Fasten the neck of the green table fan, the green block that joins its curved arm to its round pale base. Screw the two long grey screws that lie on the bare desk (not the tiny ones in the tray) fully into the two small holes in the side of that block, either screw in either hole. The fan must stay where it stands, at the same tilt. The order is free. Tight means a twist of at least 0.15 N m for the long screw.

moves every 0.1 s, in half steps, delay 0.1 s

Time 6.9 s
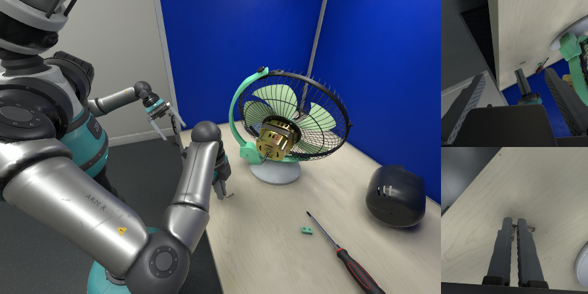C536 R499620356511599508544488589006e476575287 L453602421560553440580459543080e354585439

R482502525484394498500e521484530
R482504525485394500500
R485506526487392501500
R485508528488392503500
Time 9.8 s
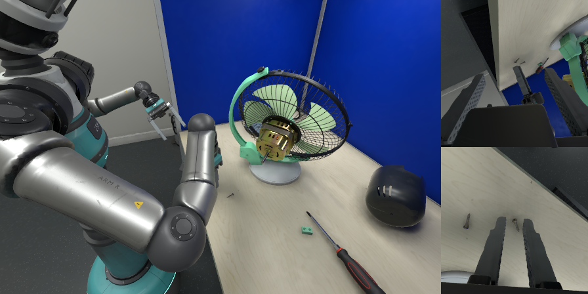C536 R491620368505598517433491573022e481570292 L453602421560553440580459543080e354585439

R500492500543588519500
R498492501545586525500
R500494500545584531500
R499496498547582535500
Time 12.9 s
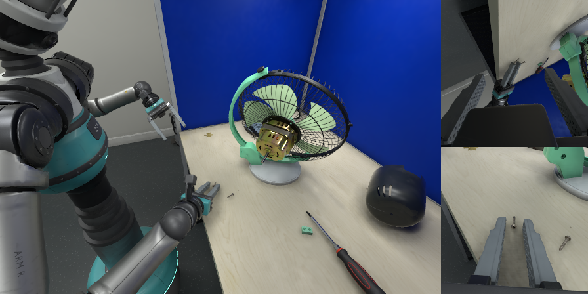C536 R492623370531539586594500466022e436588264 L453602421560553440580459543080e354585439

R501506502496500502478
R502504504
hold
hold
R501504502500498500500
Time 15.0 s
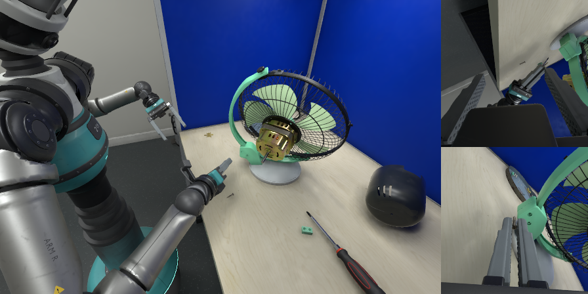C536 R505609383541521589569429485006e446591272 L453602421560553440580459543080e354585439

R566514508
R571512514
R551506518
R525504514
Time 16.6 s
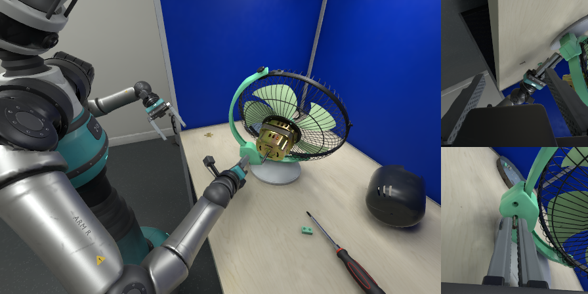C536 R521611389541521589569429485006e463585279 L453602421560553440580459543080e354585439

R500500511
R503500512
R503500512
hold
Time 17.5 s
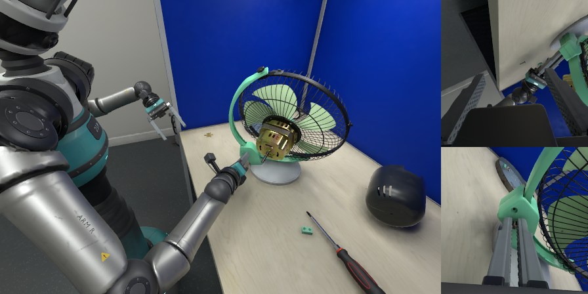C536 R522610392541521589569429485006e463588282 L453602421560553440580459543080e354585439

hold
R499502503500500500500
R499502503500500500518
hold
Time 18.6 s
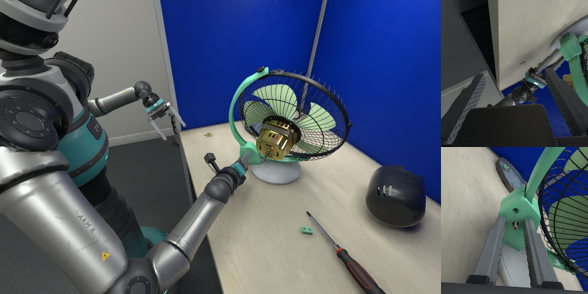C536 R522611393541521589569429485024e463588283 L453602421560553440580459543080e354585439

R485484463
R474476448491498495500e476482447
R471470445477496486500e470482448
R475472454460494475500e483478459
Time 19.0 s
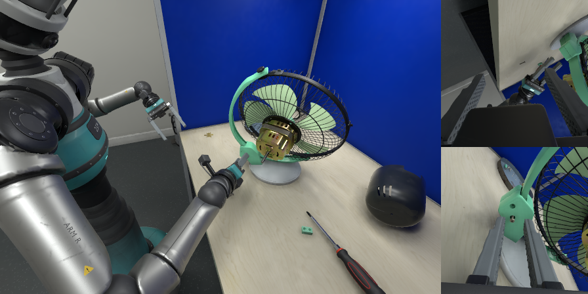C536 R518607385541524588567427489024e459586276 L453602421560553440580459543080e354585439

R483482464445488466500
R490492471437482461500
R491498473435478462500
R491502473434474466500
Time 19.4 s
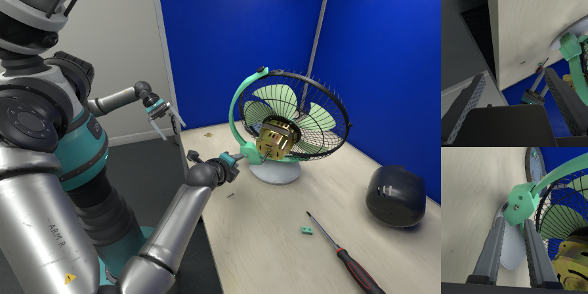C536 R514603377541549577546416529024e461579270 L453602421560553440580459543080e354585439

R491506473434468471500
R491512473433464473500
R491516473434460477500
R489520474437458483500
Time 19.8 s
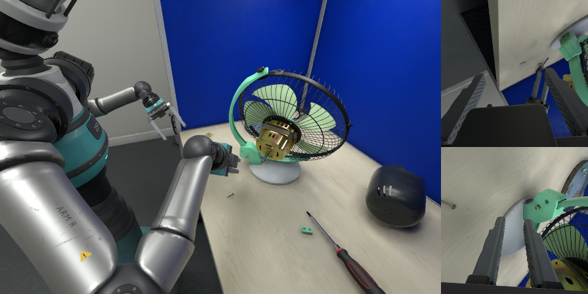C536 R512604371537574556516435575024e471570272 L453602421560553440580459543080e354585439

R490522471438454486500
R490526471439452488500
R490530471439448493500
R492530475447452498500
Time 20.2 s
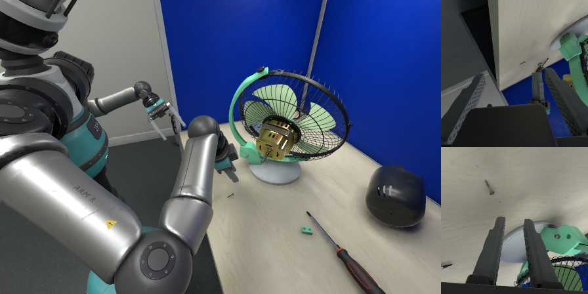C536 R509609365529591530480475595024e479564280 L453602421560553440580459543080e354585439

R494526481458462502500
R495518487473474502500
hold
R499502498497498499500
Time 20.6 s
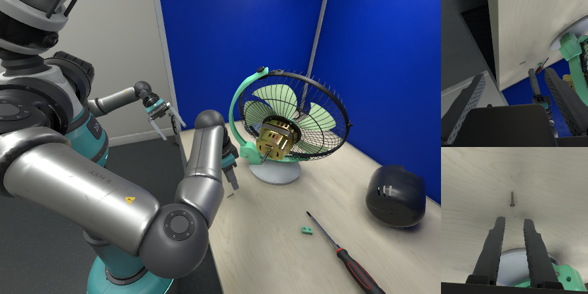C536 R508614361523597511456500590024e484561288 L453602421560553440580459543080e354585439

hold
hold
R499536498501504502500
R500568496501506502500
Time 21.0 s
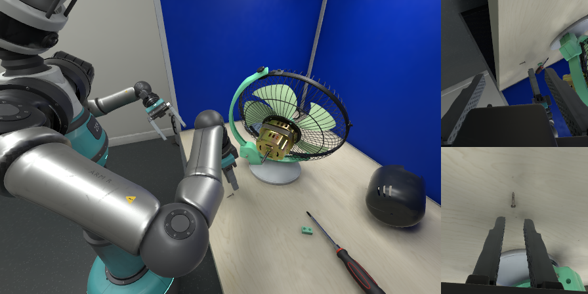C536 R508614361523597511457500590024e484561289 L453602421560553440580459543080e354585439

R498558496500506500500
R500528500
R501510502
hold
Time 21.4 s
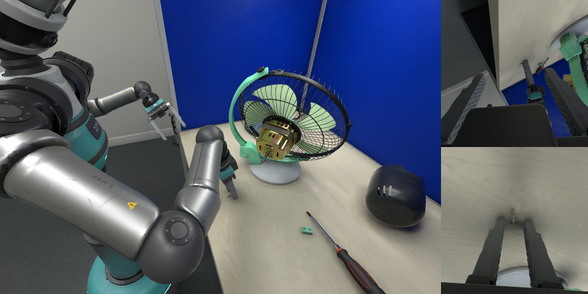C536 R508624361524597510460500592025e482566289 L453602421560553440580459543080e354585439

hold
R500506500500500500475
R502504499
hold
R501504497
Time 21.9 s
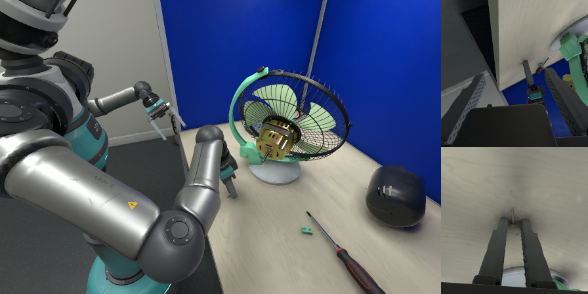C536 R508624361524597510460500591013e483566289 L453602421560553440580459543080e354585439

hold
hold
hold
R499502498501504502500
R496492502503522507500
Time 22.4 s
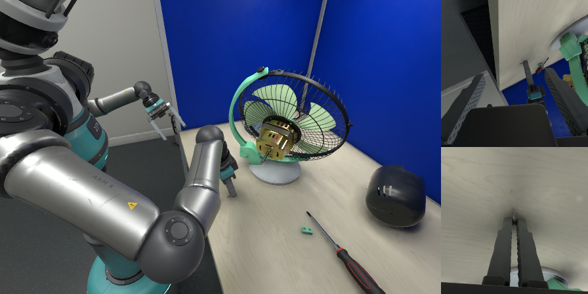C536 R508624361524597510460500591006e482565289 L453602421560553440580459543080e354585439

R493482503507544512500
R488478507511568515500
R484484509511588521500
R482492509509598522500
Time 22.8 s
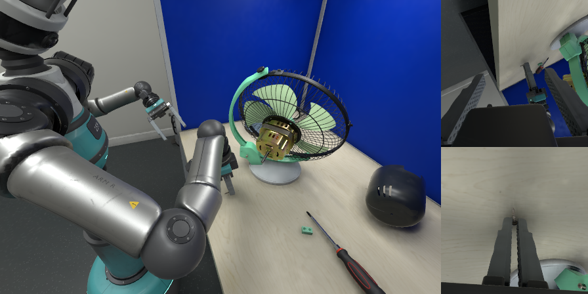C536 R506621362518598508498492600006e483567292 L453602421560553440580459543080e354585439

R482498509508602520500
R480504510506602519500e493532531
R480510510503600518500
R480516510500592515500e497516525
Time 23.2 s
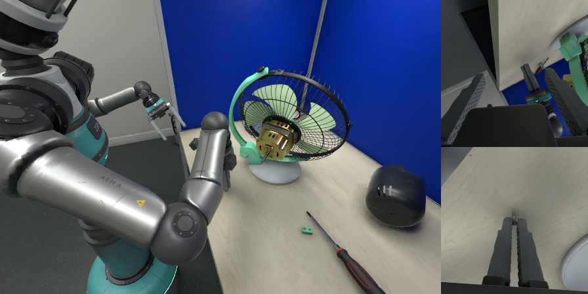C536 R502620364508600503561492579006e482571297 L453602421560553440580459543080e354585439

R484520509498578512500e501504519
R492516506499546507500
R497512503
R500506500500504500500
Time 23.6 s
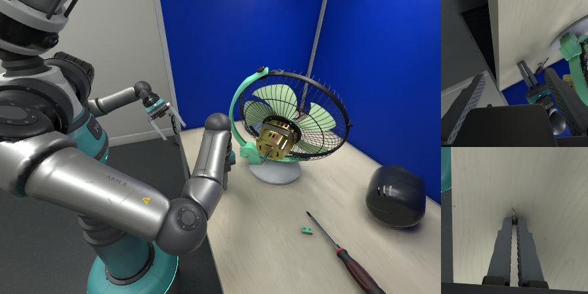C536 R499624366500600500593500536006e482574302 L453602421560553440580459543080e354585439

hold
hold
R500506500500498500516
hold
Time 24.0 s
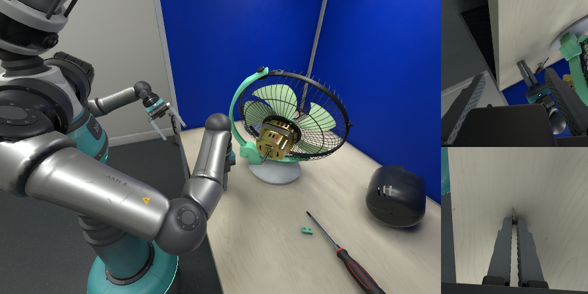C536 R499624366500600499594500534006e482574302 L453602421560553440580459543080e354585439

hold
hold
hold
hold
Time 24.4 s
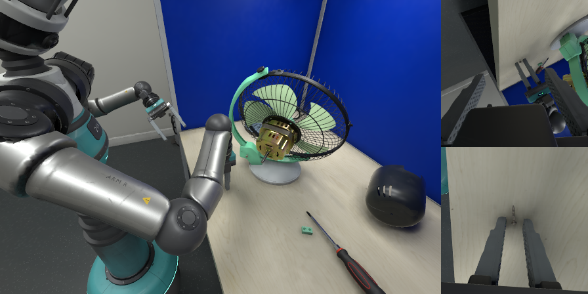C536 R499624366500600500594500534022e482574302 L453602421560553440580459543080e354585439

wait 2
R497500499503500501500
R497486499510500504500
R499472498521498509500
R501472497536498513500
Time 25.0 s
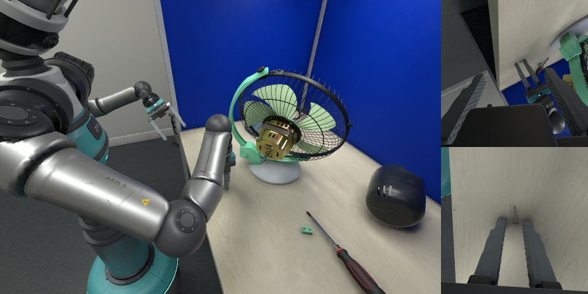C536 R499623366499600503594500534022e482574300 L453602421560553440580459543080e354585439

R499480498550500521500
R499486498557500522500
R500490500558500521500
R500494500558500521500
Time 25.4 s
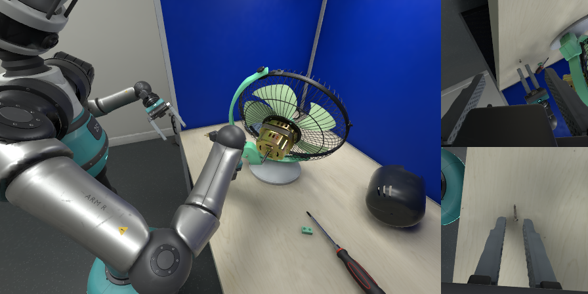C536 R499618365486592536594501534022e476575286 L453602421560553440580459543080e354585439

R501498497557500522500
R501502497557498522500
R502504499557500522500e458542498
R500506500548500517500
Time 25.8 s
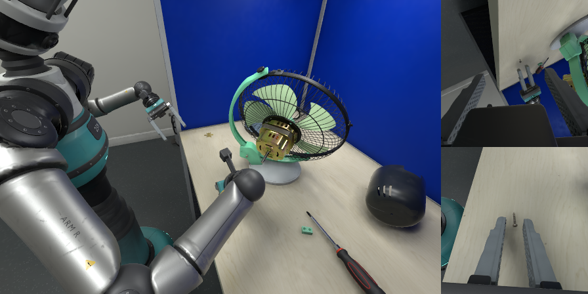C536 R499618365474565571594500535022e466580276 L453602421560553440580459543080e354585439

R497506499535500512500
R498502501520500507500
hold
hold
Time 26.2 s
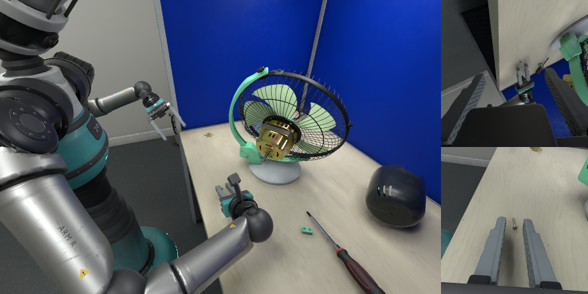C536 R499618365469540586594500534022e461587278 L453602421560553440580459543080e354585439

hold
R497516514498484501500
R495528524498470501500
R498524520500478500500
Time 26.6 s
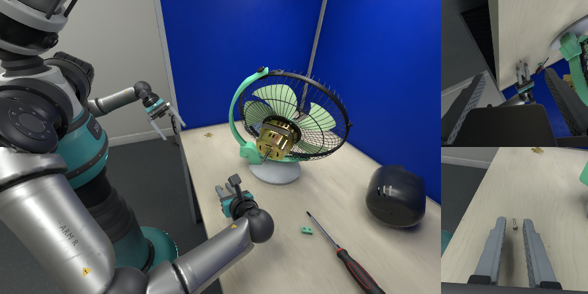C536 R499620366465540585593500538022e463587281 L453602421560553440580459543080e354585439

R498516505499492498500
R497512499
hold
hold
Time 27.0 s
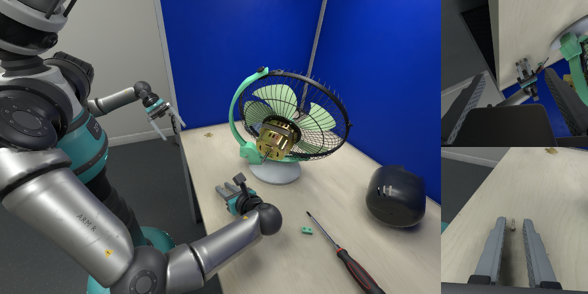C536 R499622368457540581588500547022e467587288 L453602421560553440580459543080e354585439

hold
R497508499497500499478
R499504498
hold
hold
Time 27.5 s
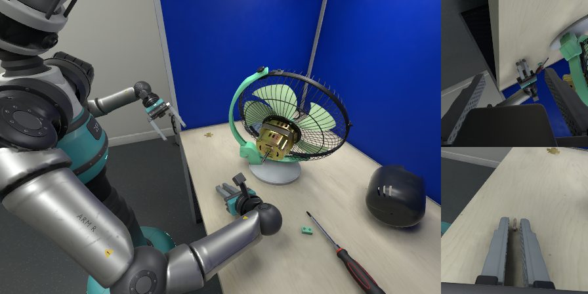C536 R498622368456540581588500548009e467587288 L453602421560553440580459543080e354585439

hold
hold
hold
R500504500498502501510
R500504500498502501507
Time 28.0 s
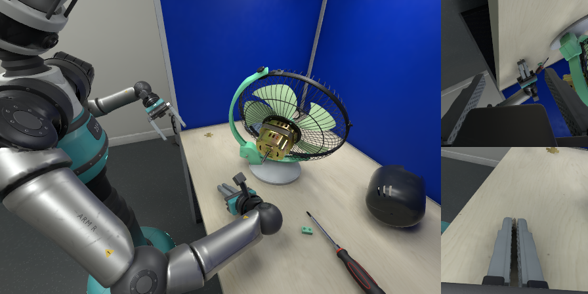C536 R499622368457540581588500548006e467587288 L453602421560553440580459543080e354585439

hold
hold
R498502496
R500502494
R500502494
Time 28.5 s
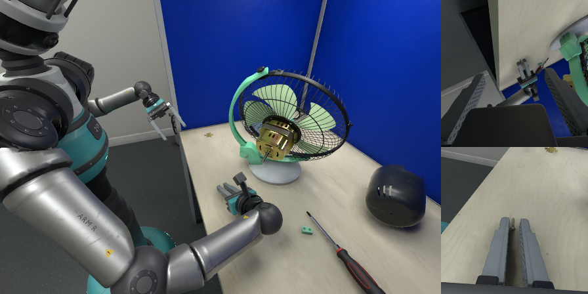C536 R499622368457540581588500547013e467587288 L453602421560553440580459543080e354585439

hold
hold
hold
R501502497499500498487
hold
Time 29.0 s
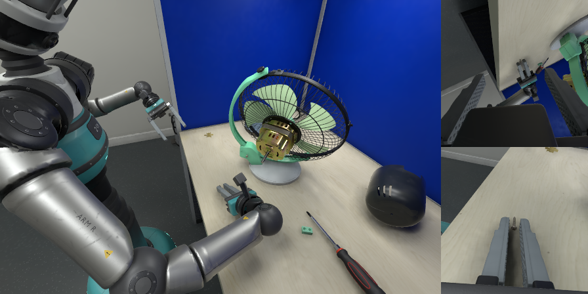C536 R499622368457540581588500547013e467587287 L453602421560553440580459543080e354585439

hold
hold
hold
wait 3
R501474502
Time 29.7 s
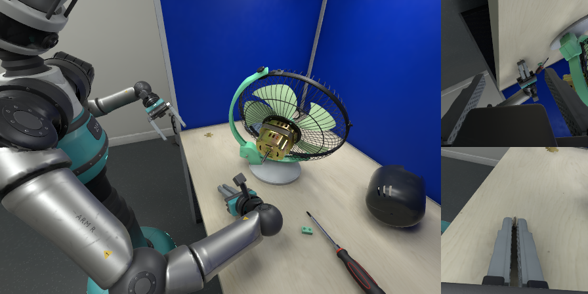C536 R499622367457540581588500547006e466587287 L453602421560553440580459543080e354585439

R504450505501502497500
R512446514510514483500
R521456526521530466500
R524466531521536457500
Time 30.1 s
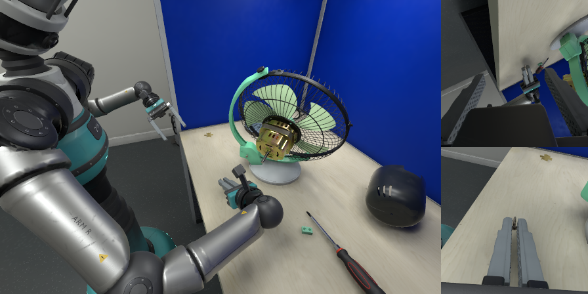C536 R500614369463541583590494543006e466586283 L453602421559553440580459543080e354585439

R526472532520538455500
R528478532518538454500
R527482530513538453500
R528486532511540452500
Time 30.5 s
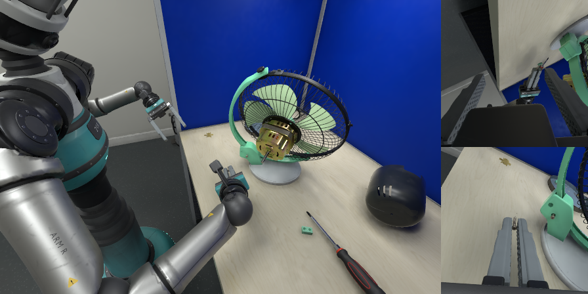C536 R506609376500535594590459515006e454589276 L453602421559553440580459543080e354585439

R528490532508538456500
R529492534507528469500
R531494535503516481500
R529498529501508491500
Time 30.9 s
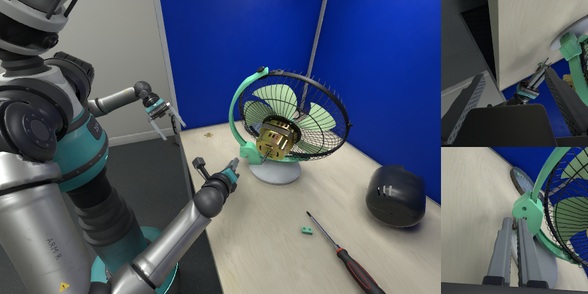C536 R512607383535524591573433490006e447596280 L453602421560553440580459543080e354585439

R522502521
R511502511
hold
R500500500
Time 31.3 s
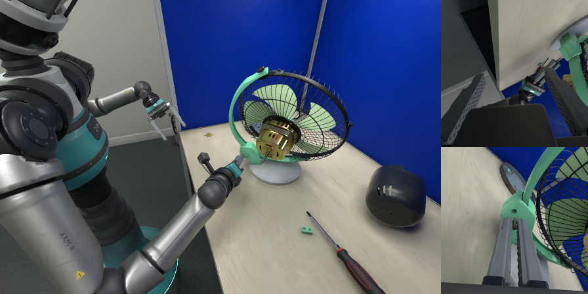C536 R516607387537523590571431488006e449597284 L453602421560553440580459543080e354585439

hold
hold
R500500504
R499500509
R500500511
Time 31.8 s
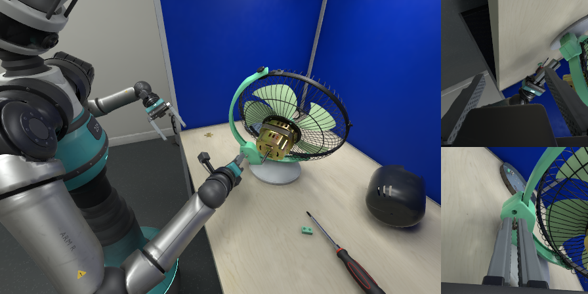C536 R516607388537523590571431488006e449598284 L453602421560553440580459543080e354585439

R499500509
R501500508
R501500508
R501500508
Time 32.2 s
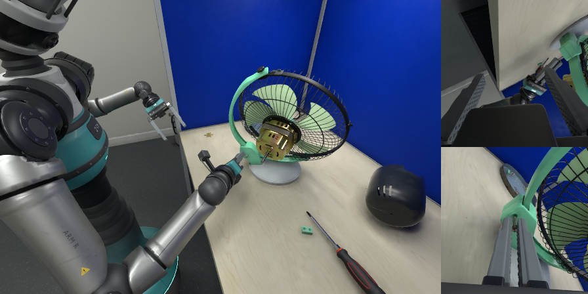C536 R516607390537524590571431488006e449598286 L453602421560553440580459543080e354585439

R501500508
R501500508
R502500510
R503500512
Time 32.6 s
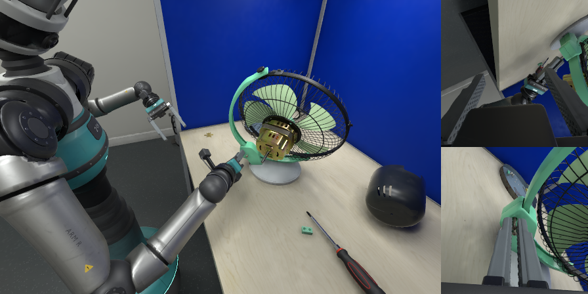C536 R517607392537524590571431488006e450599288 L453602421560553440580459543080e354585439

R503500512
R501500508
hold
hold
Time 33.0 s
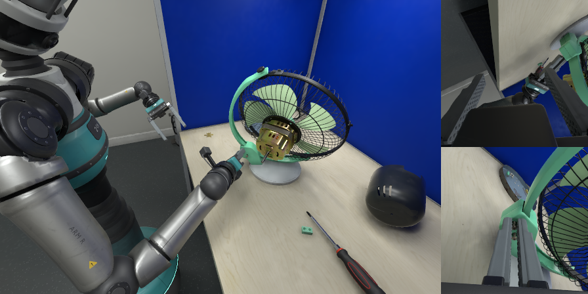C536 R517607394537524590571431488007e450599290 L453602421560553440580459543080e354585439

hold
R501500502
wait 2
R501500502500500500515
hold
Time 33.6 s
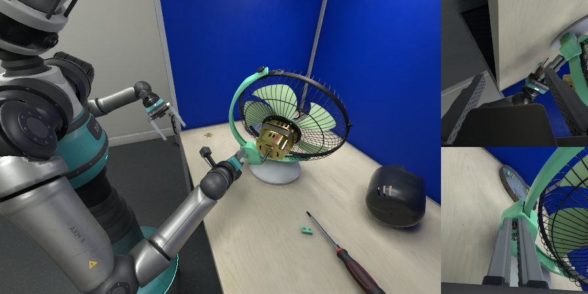C536 R517607394537524590571431488006e450600290 L453602421560553440580459543080e354585439

hold
hold
hold
hold
R495494487
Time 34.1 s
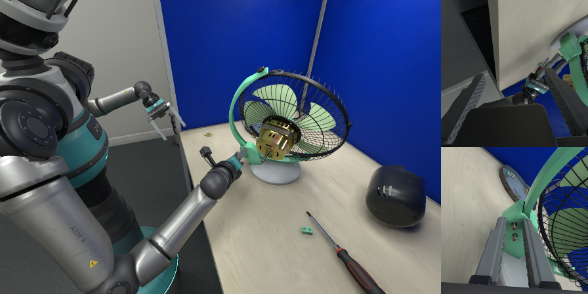C536 R517607394537524590571431488021e450600290 L453602421560553440580459543080e354585439

R483486464
R480480435496500502500
R487480415487502505500
R504488403477504507500
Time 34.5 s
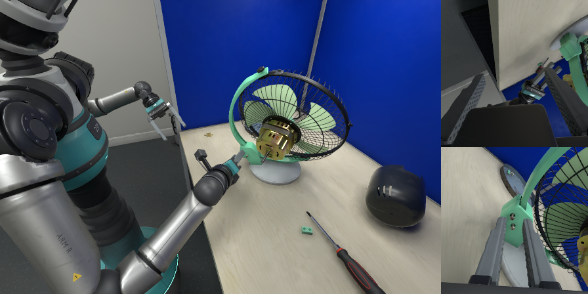C536 R514604384538526589572431490021e448598283 L453602421560553440580459543080e354585439

R524502400468504511500
R540512397464506513500
R548514396462506513500
R552516399460506514500
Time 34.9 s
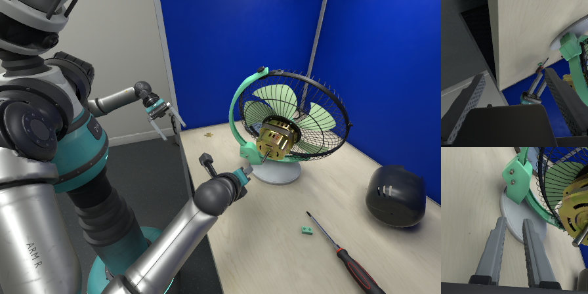C536 R519604362538549578577436503021e450586268 L453602421560553440580459543080e354585439

R559518402457506516500
R566520408455506516500
R575520415454508515500
R583520423454508515500
